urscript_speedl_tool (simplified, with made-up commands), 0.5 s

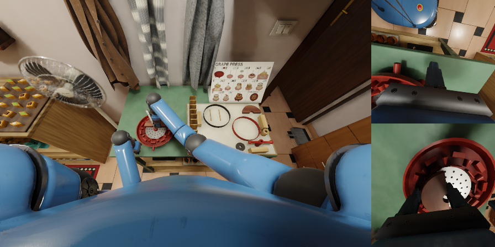R -173 717 417, -4 100 0, -5 0 -100, 66. L -300 759 223, 1 100 0, -100 1 2, 0. Base. Head 0 61. Camera 805, 0 87 49, 100 0 0

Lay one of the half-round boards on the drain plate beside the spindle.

right: speedl(in_tool([0.001, 0.006, 0.030, 0.00, 0.00, 0.02]), a=5)
right: rq_move(107)
left: speedl(in_tool([0.000, 0.000, 0.000, 0.00, 0.00, 0.00]), a=5)
left: rq_move(255)
set_base([0.000, 0.000, 0.000])
set_head([0.00, 0.00])
